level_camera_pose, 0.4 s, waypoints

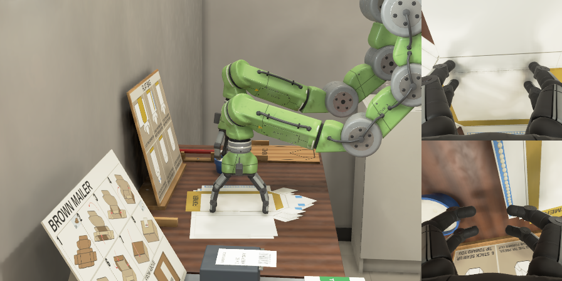R 47 547 2001, -12 99 -1, -27 -5 -96, 44, tips 18 -30 131, 18 30 131, -18 30 131, -18 -30 131. L 75 602 1745, 0 100 0, -100 0 8, 120, tips 19 68 147, 18 -68 147, -18 -68 147, -18 68 146. Base. Camera 617, 0 24 97, 100 0 0
R512637750488599499473495404044t500500500i500500500m500500500r500500500 L519650686500600500400500508120t500500500i500500500m500500500r500500500 B500500500

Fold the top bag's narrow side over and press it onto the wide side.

R514651739485599498469493405044i500501500m500501500r500499500 L519651686500600500400500508121t500501500m500504501r500497501
